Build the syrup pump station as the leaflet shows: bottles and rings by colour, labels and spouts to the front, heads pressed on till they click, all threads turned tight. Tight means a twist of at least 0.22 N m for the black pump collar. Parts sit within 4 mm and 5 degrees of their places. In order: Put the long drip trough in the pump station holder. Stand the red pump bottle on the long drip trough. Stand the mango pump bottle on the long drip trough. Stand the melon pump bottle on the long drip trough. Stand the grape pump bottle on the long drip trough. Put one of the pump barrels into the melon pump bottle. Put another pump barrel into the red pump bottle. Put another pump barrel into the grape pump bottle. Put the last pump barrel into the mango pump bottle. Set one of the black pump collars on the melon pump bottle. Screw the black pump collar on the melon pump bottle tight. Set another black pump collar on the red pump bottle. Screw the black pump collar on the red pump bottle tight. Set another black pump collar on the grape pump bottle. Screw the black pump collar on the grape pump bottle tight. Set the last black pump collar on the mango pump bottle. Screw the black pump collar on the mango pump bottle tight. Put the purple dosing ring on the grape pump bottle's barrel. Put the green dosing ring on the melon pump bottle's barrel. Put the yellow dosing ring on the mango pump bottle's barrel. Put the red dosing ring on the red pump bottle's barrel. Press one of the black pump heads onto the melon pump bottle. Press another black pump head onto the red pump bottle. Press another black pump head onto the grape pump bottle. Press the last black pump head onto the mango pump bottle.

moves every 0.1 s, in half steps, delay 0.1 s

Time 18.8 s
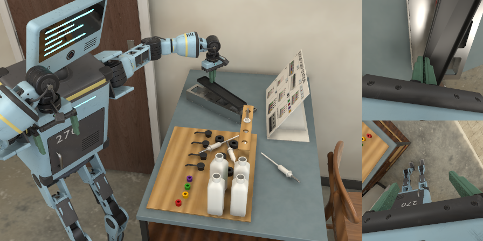C536 R399684478500600500433500426110e345667436 L529768697500600500420500441002e453709681

L511516532500472500500
L509520522501480499500
L505514513
hold
L500498500499500499500
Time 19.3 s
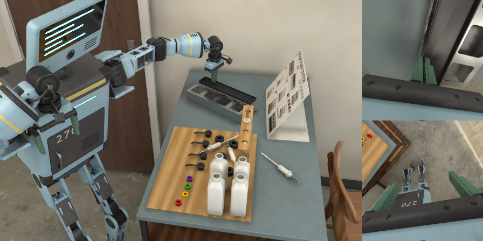C536 R399685478500600500433500426110e345667436 L532772704500600501432501426002e459709678

hold
L499502499
L497512500497500500500
L496526502
L499544501497500500500
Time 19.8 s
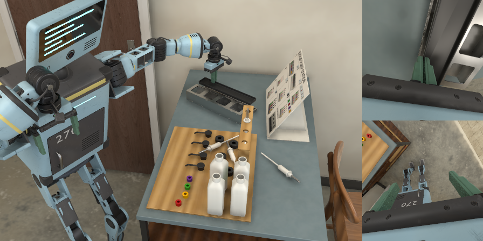C536 R399685478500600500433500426110e345667436 L532774704500600500432500426002e459709678

L500556500e512518490
L500548500e505520491
L500534500
L500522500
L500516500
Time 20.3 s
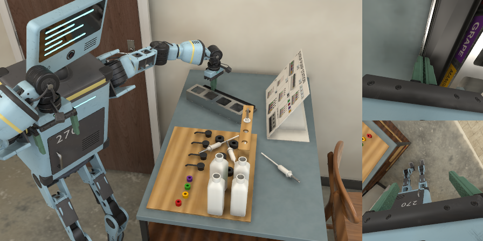C536 R399684479500600500433500426110e345666436 L531786704499600499432499426002e462713676

L501508499
hold
L500506500
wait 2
L500504500
L501500499499500499516
hold
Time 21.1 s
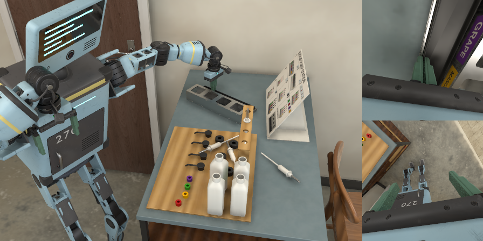C536 R399685478500600500433500426110e345667436 L531787704499600500433499426002e463713676

hold
L500500500
hold
hold
hold
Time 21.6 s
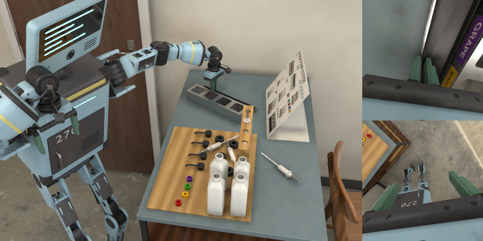C536 R399685478500600500433500426110e345667436 L531787704500600499433499426016e462713676

hold
L500496500
L500482500
L499464499500502500500
L500436492500504500500
L502416480500510500500e478484512
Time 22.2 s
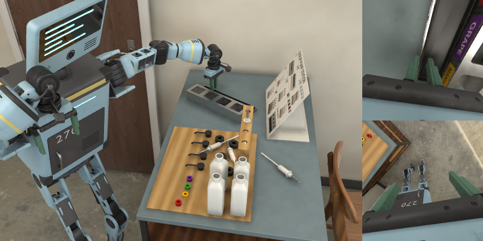C536 R399685478500600500433500426110e345667436 L531783704500600499432499427018e461712677

L503422456500520500500
L503438435501530501537
L503456423501536501500
L503470418500538500500
L503478418499538501500e497504500
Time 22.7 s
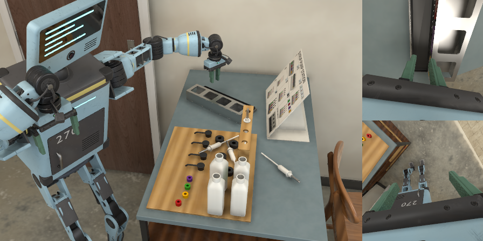C536 R399684478500600500433500426110e345667436 L532764690500600500418500443035e455708681

L501482419499536501500
L501484416500536500500
L498484414500538500500
L497484412499538501500
L497484412499536501500
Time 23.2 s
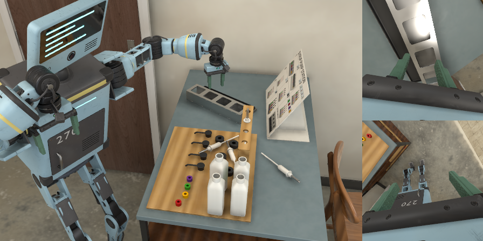C536 R399684478500600500433500426110e346667436 L531759667500600500403500476055e455707681

L498484411500536500500e519500491
L498484411499536499500e525500488
L497486412497536500500e531494485
L495488411499536501500e533492482
L497486412500538500500
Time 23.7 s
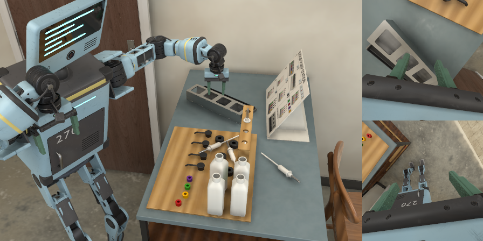C536 R399685478500600500433500426110e345667436 L530755643499600500401499511055e461706678

L497484412500538500500
L497484412500536500500
L500486412500536500500
L500486412500536500500
L498486411500536500500
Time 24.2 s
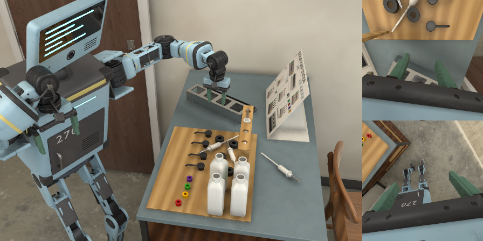C536 R399684478500600500433500426110e345667436 L528751618499600500411499545055e472702670

L497486412499536501500
L497486412499538501500
L498486414499536499500
L498486411499536499500
L498484411500536500500e543476442
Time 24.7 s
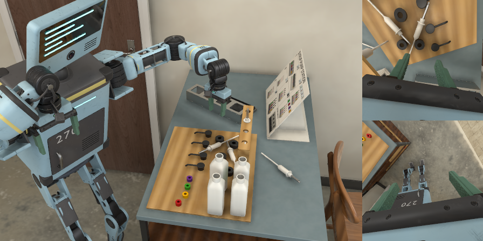C536 R399685478500600500433500426110e345667436 L527747594499600500432499573055e484698658

L498484411500536500500e541472435
L498484411500536500500
L495486411500538500500
L497486410499538501500
L497484410497536500500
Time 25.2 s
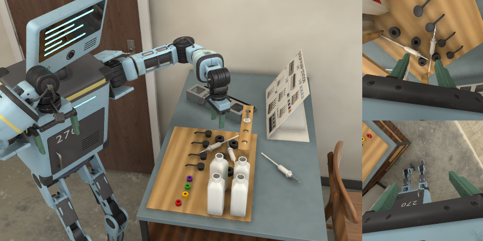C536 R399685478500600500433500426110e345667436 L526743569499600501462499592055e495691639

L498486411499536499500
L497486410500536500500
L497486410500536500500
L497484410500536500500
L497484412499536499500e507482413
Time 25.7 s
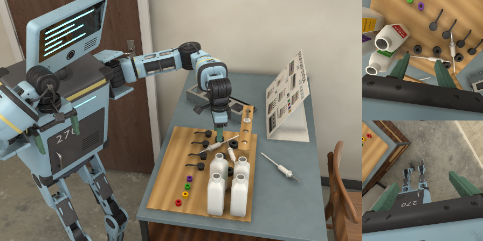C536 R399685478500600500433500426110e345667436 L524739544499600501496499600055e501688617

L497486415499534499500
L497490432500528500500
L498494455500518500500
L501496479499508499500
L500498494
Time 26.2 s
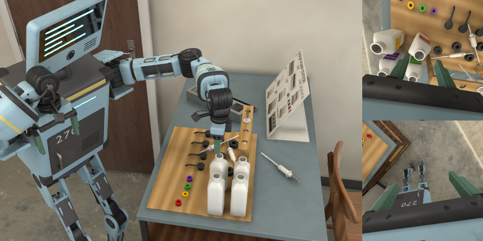C536 R399685478500600500433500426110e345667436 L523736524499600501524499597055e501685597

hold
L500500500500500500500
hold
L500502500
L504512498
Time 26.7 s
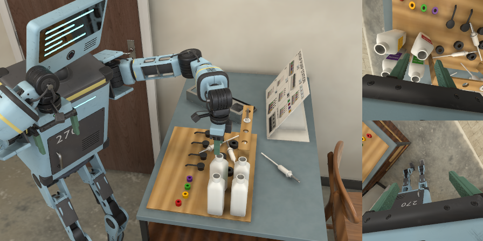C536 R399685478500600500433500426110e345667436 L523735523499600501525499597055e501685597

L507526498499502499500
L507544498
L504552498
L501544499
L500528500
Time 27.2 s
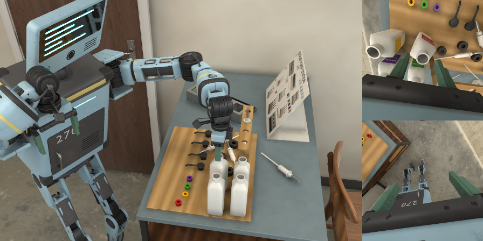C536 R399685478500600500433500426110e345667436 L524744523500600500526500597055e501689597

L499514501
hold
L500500500
L500500500500500500460
L500500500500500500460
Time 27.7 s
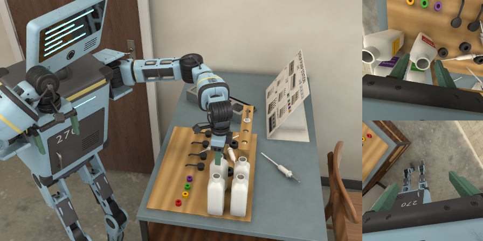C536 R399684478500600500433500426110e345667436 L524748523500600500526500597055e502691597

L500500500500500500460
L500500500500500500462
hold
hold
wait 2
L500484500
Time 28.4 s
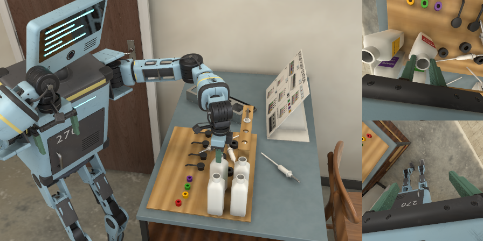C536 R399685478500600500433500426110e345667436 L524748523500600500526500597028e502691597

L500468503
L499456518500506500500
L499454540500514500500
L500462568501524501500
L502472589501532501500
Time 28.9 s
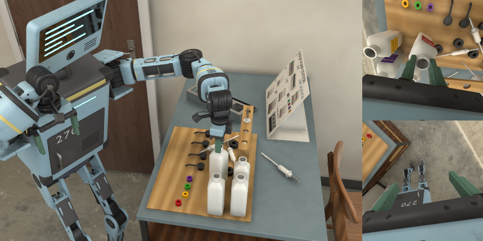C536 R399685478500600500433500426110e345667436 L524738529500600500533500594028e502687601

L504480596501536501500
L505484597501536501500e486496588
L508488597501534501500
L509490596500534500500
L512490596500536500500
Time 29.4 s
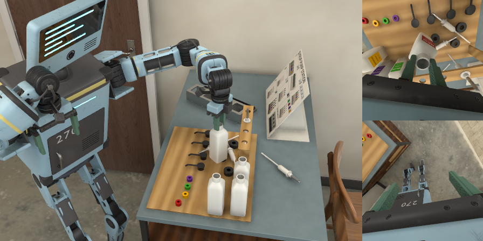C536 R399685478500600500433500426110e345667436 L526734556500600501562500578028e499687625

L515490596500536500500
L513492594500534500500
L512492596500534500500
L511492597500536500500
L511492597503536500500
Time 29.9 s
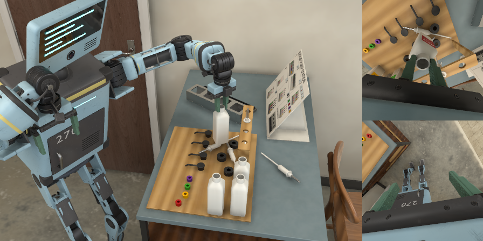C536 R399685478500600500433500426110e345667436 L531731582500600500585500553028e492691645

L511490597503534500500
L511490597500534500500
L511490597500536500500
L511490597501536501500
L512492599501536501500
